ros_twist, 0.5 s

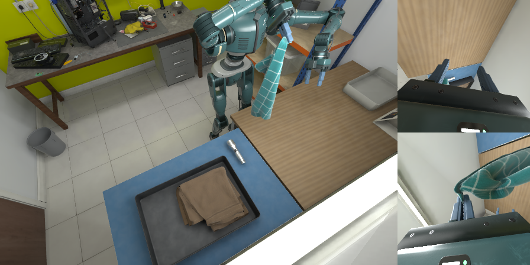R 412 -64 581, 84 0 -54, -54 0 -84, 3. L 471 180 296, 49 -27 -83, 86 0 50, 66. Base. Camera 908 -689 1021, -50 21 -84, 44 90 -4

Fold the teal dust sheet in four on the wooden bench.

right_twist: {linear: {x: 0.000, y: 0.000, z: 0.000}, angular: {x: 0.00, y: 0.00, z: 0.00}}
right_gripper: {position: 0.002}
left_twist: {linear: {x: 0.000, y: 0.000, z: 0.000}, angular: {x: 0.00, y: 0.00, z: 0.00}}
left_gripper: {position: 0.066}
cmd_vel: {linear: {x: 0.000, y: 0.000}, angular: {z: 0.000}}
